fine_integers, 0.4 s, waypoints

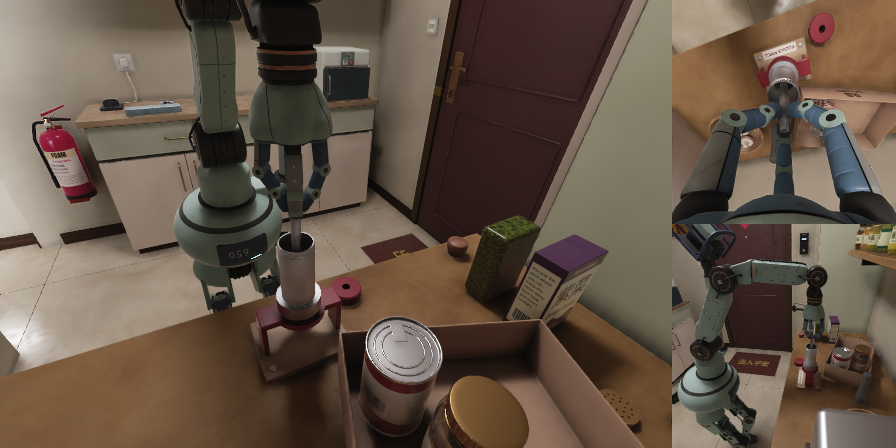R 509 -4 272, -1 0 -100, 77 64 -1, 8, tips 0 -11 146, 10 6 146, -11 7 146. Camera 842 -136 474, -72 42 -55, 49 87 3
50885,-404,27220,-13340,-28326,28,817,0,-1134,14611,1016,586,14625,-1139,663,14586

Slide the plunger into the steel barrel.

50897,-405,25539,-13349,-28343,11,0,0,23,14010,-484,-321,13676,314,-238,13687
